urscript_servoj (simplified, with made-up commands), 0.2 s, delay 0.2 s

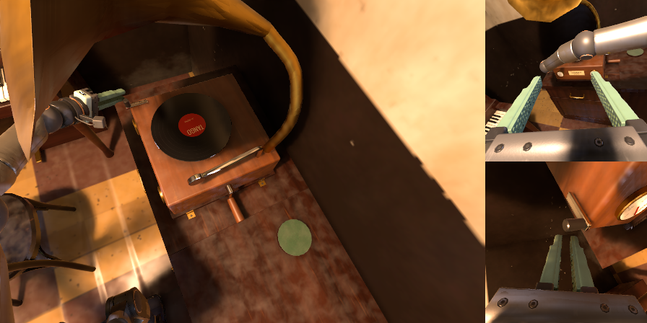R joints 89 -5 145 36 142 -32 9, 700 -449 180, 48 -71 -51, -27 43 -86, 13. L joints 59 32 -26 141 -104 72 12, 335 -6 481, 35 -89 -29, -93 -30 -18, 80. Torso joints 370. Camera 140 -521 819, 29 -27 -92, -44 -89 12
right: servoj([1.5552, -0.0823, 2.5294, 0.6356, 2.4864, -0.5618, 0.1653])
right: rq_move(215)
left: servoj([1.0217, 0.5516, -0.4529, 2.4592, -1.8230, 1.2632, 0.2024])
left: rq_move(0)
set_torso([0.370])

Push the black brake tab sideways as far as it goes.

right: servoj([1.5961, -0.1364, 2.4603, 0.8080, 2.4585, -0.4575, 0.2682])
right: rq_move(255)
